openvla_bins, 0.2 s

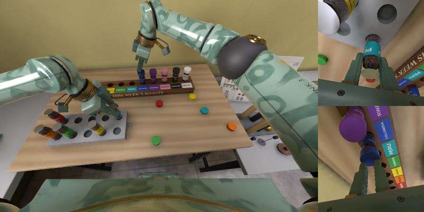R -92 -181 504, -34 50 79, -8 83 -56, 13. L -178 15 429, 33 44 83, -27 -80 53, 29. Base. Head 0 56. Camera 452, 0 -56 -83

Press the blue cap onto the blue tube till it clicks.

128 132 132 128 128 128 30 128 128 128 128 128 128 48 128 128 128 128 128
